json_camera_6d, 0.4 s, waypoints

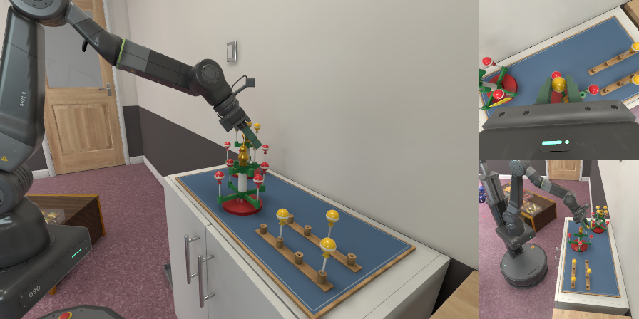R 46 -50 709, 60 72 36, 18 31 -93, 25. Base. Camera 378, 2 -95 -32
{"arm": {"position": [0.046, -0.050, 0.709], "rotation": [0.783, -0.620, -0.055, 0.181, 0.312, -0.933], "gripper": 0.025}, "base": [0.000, 0.000, 0.000]}

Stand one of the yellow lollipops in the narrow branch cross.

{"arm": {"position": [0.045, -0.050, 0.710], "rotation": [0.782, -0.620, -0.056, 0.181, 0.312, -0.933], "gripper": 0.040}, "base": [0.000, 0.000, 0.000]}
